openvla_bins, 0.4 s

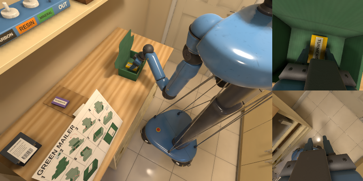R 525 -324 1379, -26 19 95, 89 -33 31, 36. L -27 -196 1182, -49 35 80, 37 -75 55, 54. Base. Camera 889, 9 -57 -82

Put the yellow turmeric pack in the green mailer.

128 128 128 128 128 128 99 127 131 133 127 128 128 139 128 128 128
